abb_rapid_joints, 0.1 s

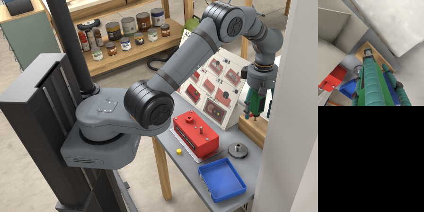R joints 6 -50 54 79 -15 56 -99, 540 290 974, 0 -1 -100, 79 61 -1, 77. Torso joints 881. Base. Camera 392 -555 1722, -21 74 -64, 98 17 -11
MoveAbsJ [6.1,-49.7,53.8,78.5,-15.2,56.3,-99.1], vmax, fine, tool0;
g_MoveTo 77.2;
Set_torso [881.1];
Set_base [0.0,0.0,0.0];

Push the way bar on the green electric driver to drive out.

MoveAbsJ [6.0,-49.5,53.8,78.3,-15.3,56.4,-99.7], vmax, fine, tool0;
g_MoveTo 54.2;
Set_base [-0.1,0.1,0.0];
